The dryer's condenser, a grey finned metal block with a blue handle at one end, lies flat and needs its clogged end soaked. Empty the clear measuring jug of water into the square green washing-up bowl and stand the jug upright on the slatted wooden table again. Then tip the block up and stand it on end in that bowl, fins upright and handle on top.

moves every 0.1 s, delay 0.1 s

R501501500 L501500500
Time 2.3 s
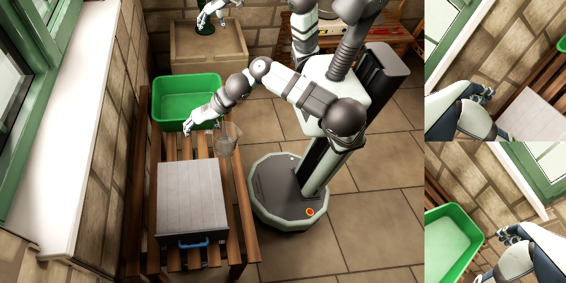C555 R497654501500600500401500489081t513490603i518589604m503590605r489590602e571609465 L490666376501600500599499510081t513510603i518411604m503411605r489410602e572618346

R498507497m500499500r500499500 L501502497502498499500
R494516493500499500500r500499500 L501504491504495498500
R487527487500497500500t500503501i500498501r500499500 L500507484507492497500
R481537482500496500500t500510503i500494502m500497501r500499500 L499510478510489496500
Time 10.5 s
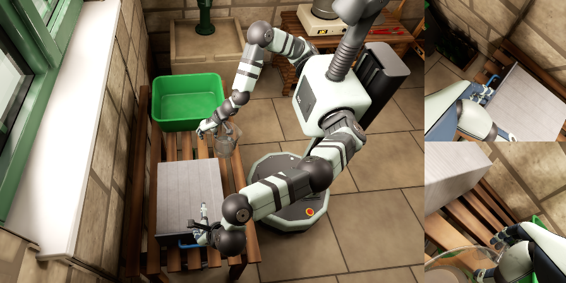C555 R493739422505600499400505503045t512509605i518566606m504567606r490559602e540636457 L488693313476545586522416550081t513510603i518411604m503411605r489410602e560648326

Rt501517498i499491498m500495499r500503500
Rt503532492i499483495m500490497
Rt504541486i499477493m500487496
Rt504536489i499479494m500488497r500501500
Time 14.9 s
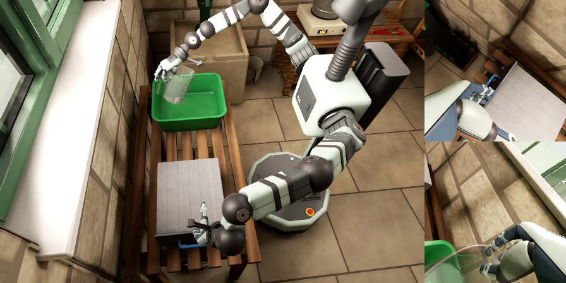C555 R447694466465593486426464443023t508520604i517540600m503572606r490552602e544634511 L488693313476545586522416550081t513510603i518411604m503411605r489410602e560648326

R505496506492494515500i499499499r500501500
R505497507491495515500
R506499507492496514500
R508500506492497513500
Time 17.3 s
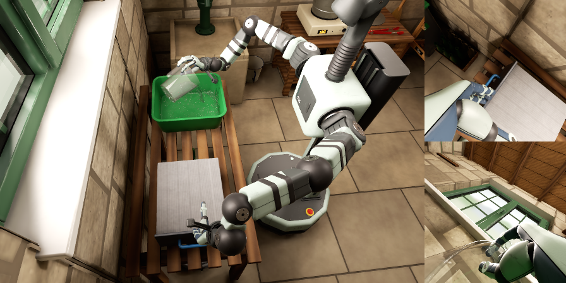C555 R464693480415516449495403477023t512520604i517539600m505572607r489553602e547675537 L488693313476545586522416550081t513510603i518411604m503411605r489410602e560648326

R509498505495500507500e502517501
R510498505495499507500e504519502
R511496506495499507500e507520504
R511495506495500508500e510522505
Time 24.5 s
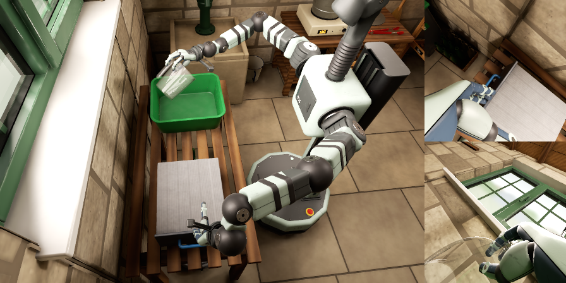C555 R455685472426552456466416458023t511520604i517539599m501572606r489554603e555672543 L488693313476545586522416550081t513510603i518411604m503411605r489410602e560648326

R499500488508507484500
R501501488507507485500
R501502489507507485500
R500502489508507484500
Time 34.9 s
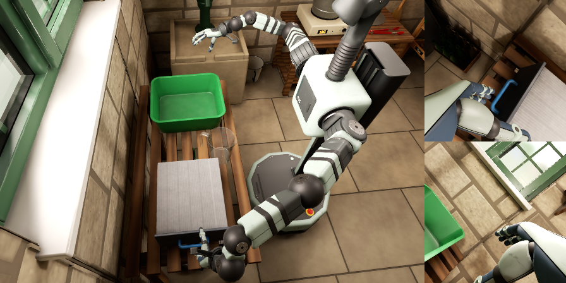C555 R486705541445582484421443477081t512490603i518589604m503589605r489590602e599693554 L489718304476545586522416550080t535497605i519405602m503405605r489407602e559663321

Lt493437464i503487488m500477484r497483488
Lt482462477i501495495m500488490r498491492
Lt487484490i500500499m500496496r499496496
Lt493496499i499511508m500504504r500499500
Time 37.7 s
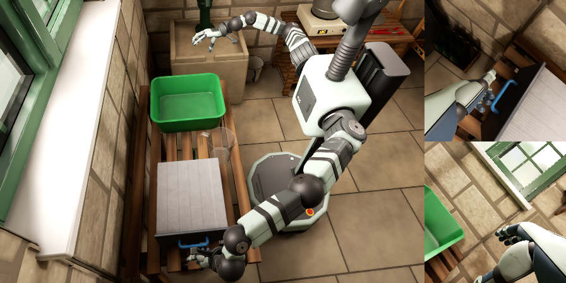C555 R486705541445582484421443478081t512490603i518589604m503589605r489590602e599693554 L489718304476545586522416550000t554420567i519433588m504430593r489434589e559663321

hold
hold
hold
hold
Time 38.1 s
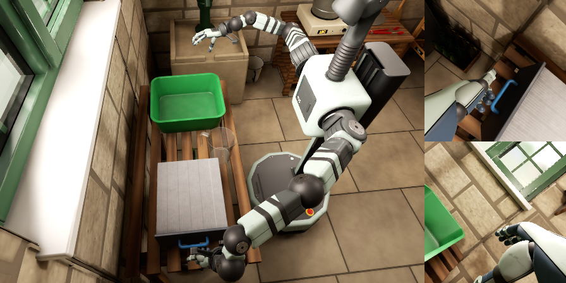C555 R486705541445582484421443478081t512490603i518589604m503589605r489590602e599693554 L489718304476545586522416550000t554420567i519433588m504430593r489434589e559663321

hold
hold
hold
hold
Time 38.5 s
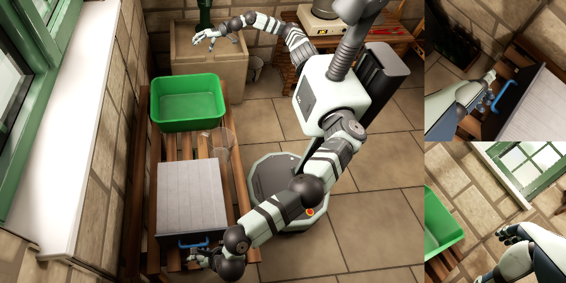C555 R486705541445582484421443477081t512490603i518589604m503589605r489590602e599693554 L489718304476545586522416550000t554420567i519433588m504430593r489434589e559663321

hold
hold
hold
hold
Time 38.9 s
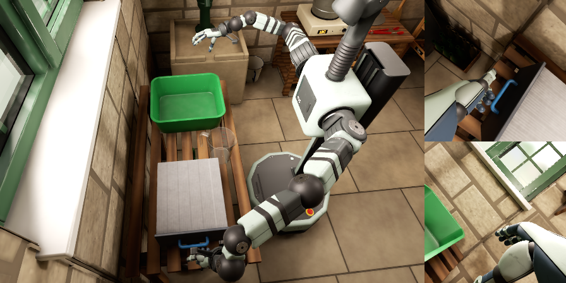C555 R486705541445582484421443477081t512490603i518589604m503589605r489590602e599693554 L489718304476545586522416550000t554420567i519433588m504430593r489434589e559663321

hold
hold
hold
hold
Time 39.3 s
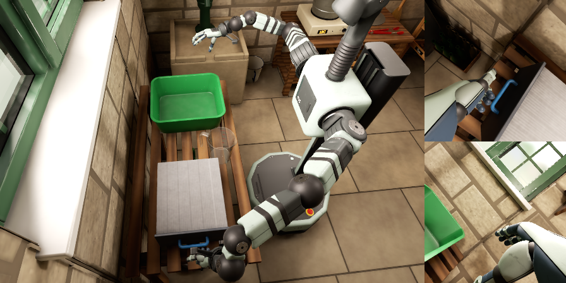C555 R486705541445582484421443478081t512490603i518589604m503589605r489590602e599693554 L489718304476545586522416550000t554420567i519433588m504430593r489434589e559663321

hold
hold
hold
hold
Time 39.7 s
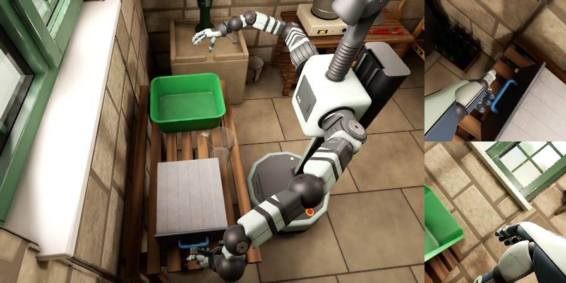C555 R486705541445582484421443477081t512490603i518589604m503589605r489590602e599693554 L489718304476545586522416550000t554420567i519433588m504430593r489434589e559663321

hold
hold
hold
hold
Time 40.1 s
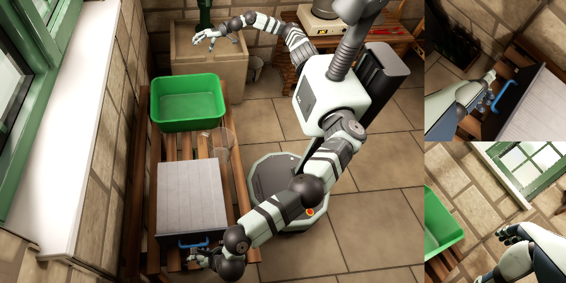C555 R486705541445582484421443478081t512490603i518589604m503589605r489590602e599693554 L489718304476545586522416550000t554420567i519433588m504430593r489434589e559663321

hold
hold
hold
hold
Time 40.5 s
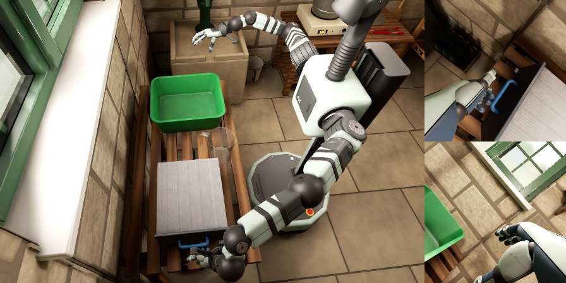C555 R486705541445582484421443477081t512490603i518589604m503589605r489590602e599693554 L489718304476545586522416550000t554420567i519433588m504430593r489434589e559663321

hold
hold
hold
hold
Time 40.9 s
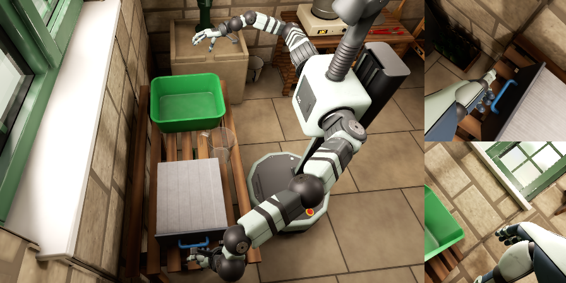C555 R486705541445582484421443478081t512490603i518589604m503589605r489590602e599693554 L489718304476545586522416550000t554420567i519433588m504430593r489434589e559663321

hold
hold
hold
hold
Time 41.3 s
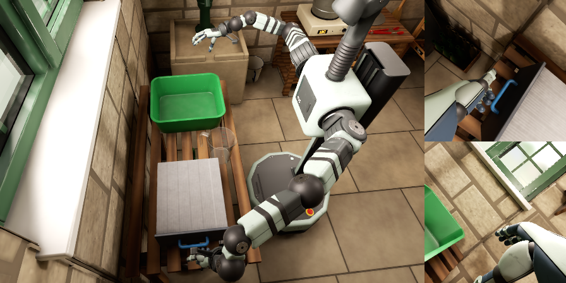C555 R486705541445582484421443477081t512490603i518589604m503589605r489590602e599693554 L489718304476545586522416550000t554420567i519433588m504430593r489434589e559663321

hold
hold
hold
hold
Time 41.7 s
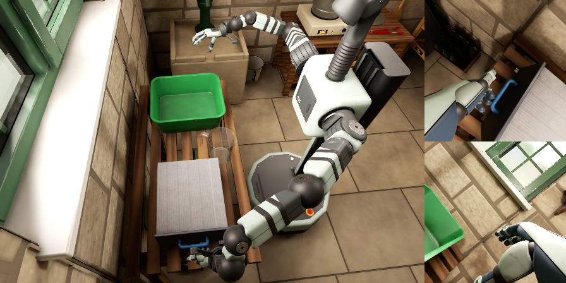C555 R486705541445582484421443478081t512490603i518589604m503589605r489590602e599693554 L489718304476545586522416550000t554420567i519433588m504430593r489434589e559663321

hold
hold
hold
hold
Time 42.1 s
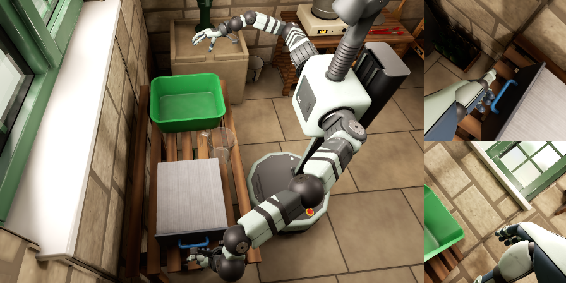C555 R486705541445582484421443478081t512490603i518589604m503589605r489590602e599693554 L489718304476545586522416550000t554420567i519433588m504430593r489434589e559663321

hold
hold
hold
hold
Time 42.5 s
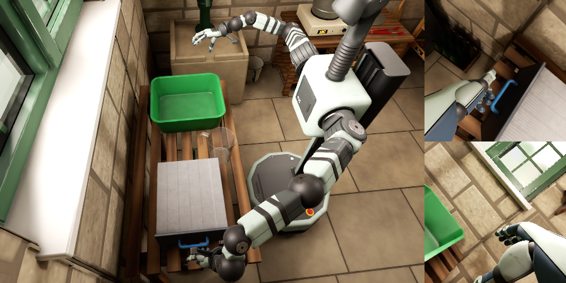C555 R486705541445582484421443478081t512490603i518589604m503589605r489590602e599693554 L489718304476545586522416550000t554420567i519433588m504430593r489434589e559663321

hold
hold
hold
hold
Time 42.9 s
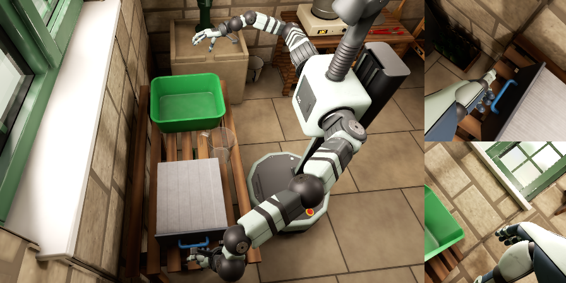C555 R486705541445582484421443478081t512490603i518589604m503589605r489590602e599693554 L489718304476545586522416550000t554420567i519433588m504430593r489434589e559663321

hold
hold
hold
hold
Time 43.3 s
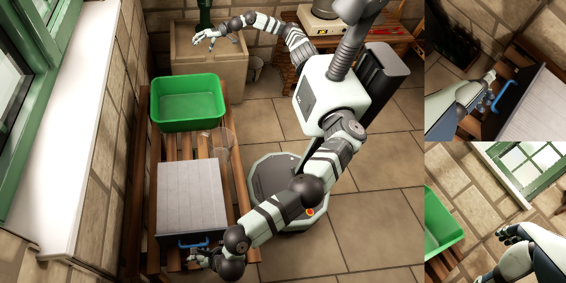C555 R486705541445582484421443478081t512490603i518589604m503589605r489590602e599693554 L489718304476545586522416550000t554420567i519433588m504430593r489434589e559663321

hold
hold
hold
hold
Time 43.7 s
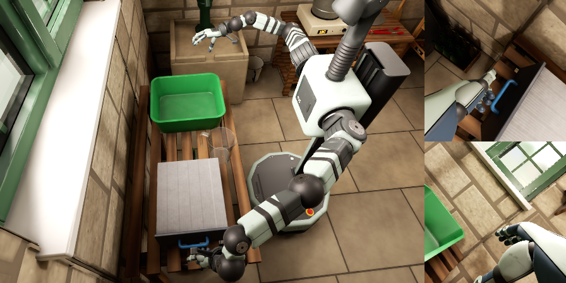C555 R486705541445582484421443478081t512490603i518589604m503589605r489590602e599693554 L489718304476545586522416550000t554420567i519433588m504430593r489434589e559663321

hold
hold
hold
hold
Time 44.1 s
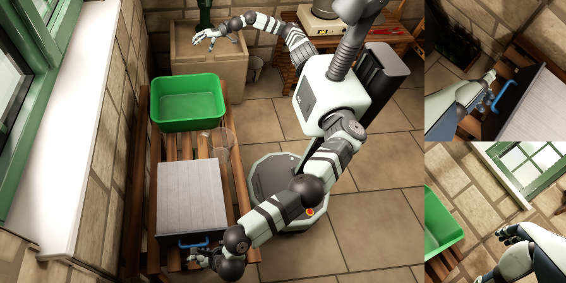C555 R486705541445582484421443478081t512490603i518589604m503589605r489590602e599693554 L489718304476545586522416550000t554420567i519433588m504430593r489434589e559663321

hold
hold
hold
hold
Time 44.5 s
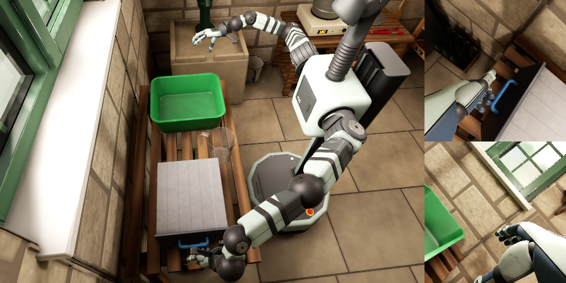C555 R486705541445582484421443478081t512490603i518589604m503589605r489590602e599693554 L489718304476545586522416550000t554420567i519433588m504430593r489434589e559663321

L498512501
L495523501501500500500
L493531502
L493534502
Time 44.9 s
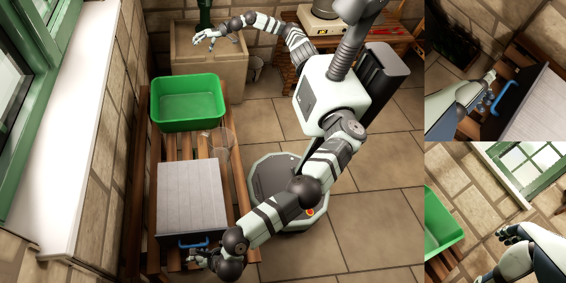C555 R486705541445582484421443478081t512490603i518589604m503589605r489590602e599693554 L488723304476544586522416549000t554420567i519433588m504430593r489434589e557667322

L493534502500500500500
R501500500 L494532502
L495529502
L496526501
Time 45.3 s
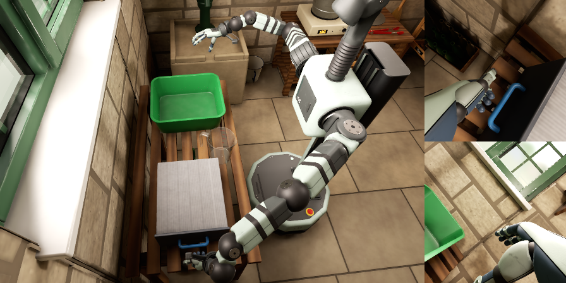C555 R486705541445582484421443477081t512490603i518589604m503589605r489590602e599692554 L485737305477544587522416549000t554420567i519433588m504430593r489434589e554678324

L496523504
L495519507
L494514511e495511508
L494510513
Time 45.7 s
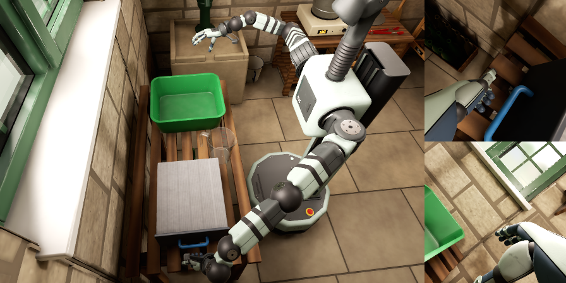C555 R486705541445582484421443477081t512490603i518589604m503589605r489590602e599692554 L482747307477545587522416549000t554420567i519433588m504430593r489434589e552687327

L495505513
L496501513
L497496511
L499493509
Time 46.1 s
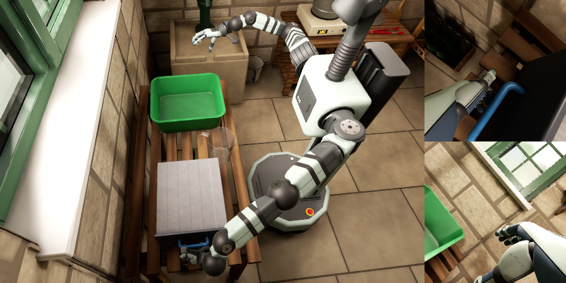C555 R486705541445582484421443478081t512490603i518589604m503589605r489590602e599693554 L480750312477544586522416549000t554420567i519433588m504430593r489434589e550687329

L500492507
L500494506
L500497503
L501499501
